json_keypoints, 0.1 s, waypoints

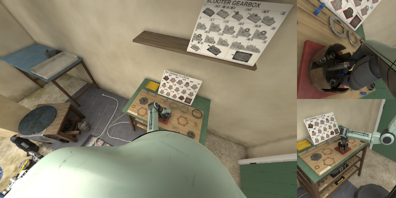R 526 45 67, -19 -29 -94, 83 -56 0, 2, tips 20 40 149, 22 69 150, 8 54 78, -13 51 69. Base. Camera 52 20 986, 53 25 -81, 43 -90 0
{"arm": {"points": [548.8, 79.4, 179.9, 516.3, 51.1, 67.4, 534.8, 38.6, 67.4], "thumb": [19.6, 40.1, 149.2], "index": [21.6, 69.3, 150.1], "middle": [7.8, 53.7, 77.8], "ring": [-13.3, 50.5, 68.9]}, "base": [0.0, 0.0, 0.000]}

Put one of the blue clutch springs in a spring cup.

{"arm": {"points": [548.9, 78.9, 180.9, 513.9, 52.4, 68.4, 537.4, 36.4, 68.4], "thumb": [20.5, 35.7, 149.3], "index": [21.6, 74.1, 150.5], "middle": [7.7, 53.1, 78.4], "ring": [-13.3, 50.1, 69.5]}}
